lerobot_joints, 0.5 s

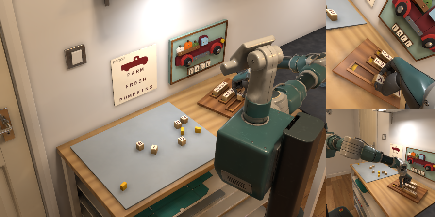R joints 72 99 -97 82 111 -36 -28, 387 -612 62, -9 -2 -100, 100 -1 -9, 12, tips 15 27 124, 15 63 125, 7 45 62, -10 44 56, -22 42 51. Torso joints 686. Base. Camera -325 937 1220, 48 -64 -60, -80 -61 0
{"j1.pos": 72.3, "j2.pos": 99.2, "j3.pos": -96.8, "j4.pos": 82.0, "j5.pos": 110.9, "j6.pos": -36.2, "j7.pos": -28.0, "grip.pos": 12, "thumb_x.pos": 15.5, "thumb_y.pos": 27.1, "thumb_z.pos": 124.0, "index_x.pos": 15.2, "index_y.pos": 62.9, "index_z.pos": 125.0, "middle_x.pos": 7.0, "middle_y.pos": 45.1, "middle_z.pos": 62.2, "ring_x.pos": -9.8, "ring_y.pos": 43.5, "ring_z.pos": 55.5, "little_x.pos": -22.2, "little_y.pos": 42.1, "little_z.pos": 50.5, "t1.pos": 685.5, "forward.pos": 0.0, "left.pos": 0.0, "turn_left.pos": 0.0}

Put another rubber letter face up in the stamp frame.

{"j1.pos": 72.2, "j2.pos": 97.8, "j3.pos": -98.6, "j4.pos": 79.6, "j5.pos": 115.0, "j6.pos": -34.5, "j7.pos": -31.0, "grip.pos": 0, "thumb_x.pos": 16.4, "thumb_y.pos": 40.8, "thumb_z.pos": 120.1, "index_x.pos": 17.3, "index_y.pos": 50.1, "index_z.pos": 120.4, "middle_x.pos": 6.9, "middle_y.pos": 45.1, "middle_z.pos": 62.2, "ring_x.pos": -9.9, "ring_y.pos": 43.7, "ring_z.pos": 55.4, "little_x.pos": -21.9, "little_y.pos": 42.1, "little_z.pos": 50.5, "t1.pos": 685.5, "forward.pos": 0.1, "left.pos": 0.0, "turn_left.pos": 0.0}
